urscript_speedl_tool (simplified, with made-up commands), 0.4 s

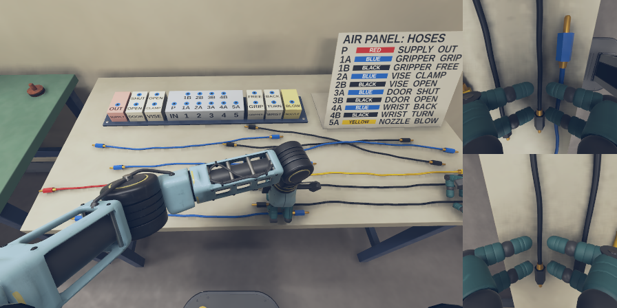R 636 610 264, -1 100 0, -1 0 100, 16, tips 19 -16 109, 19 16 109, -19 17 109, -19 -16 109. L 123 610 256, 0 100 0, 1 0 -100, 13, tips 19 14 109, 19 -15 109, -19 -15 109, -19 15 109. Base. Head 0 54. Camera 611, 0 81 58, 100 0 0

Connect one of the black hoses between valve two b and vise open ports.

right: speedl(in_tool([0.000, -0.001, 0.009, 0.00, 0.00, 0.00]), a=5)
right: rq_move(218)
right: set_thumb([0.000, 0.000, 0.000])
right: set_index([0.000, 0.000, 0.000])
right: set_middle([0.000, 0.000, 0.000])
right: set_ring([0.000, 0.000, 0.000])
left: speedl(in_tool([0.000, 0.000, 0.009, 0.00, 0.00, 0.00]), a=5)
left: rq_move(226)
left: set_thumb([0.000, 0.000, 0.000])
left: set_index([0.000, 0.000, 0.000])
left: set_middle([0.000, 0.000, 0.000])
left: set_ring([0.000, 0.000, 0.000])
set_base([0.000, 0.000, 0.000])
set_head([0.00, 0.00])
